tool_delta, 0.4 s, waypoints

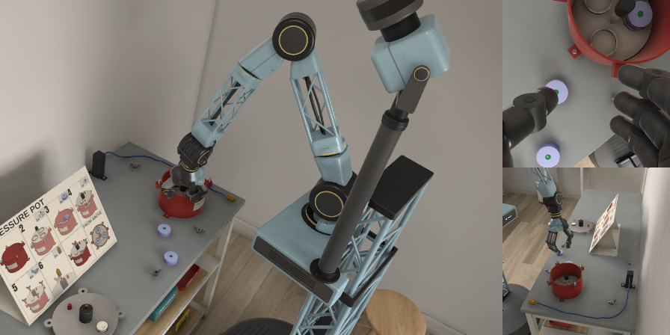R 20 1176 1410, -6 94 32, 92 -8 38, 56, tips 0 -41 176, 30 39 178, 0 39 178, -30 38 178. Camera 1355, 13 58 80, 97 -23 0

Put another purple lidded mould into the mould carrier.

R460461547519499446501t500500500i500499500m500500500r500500500
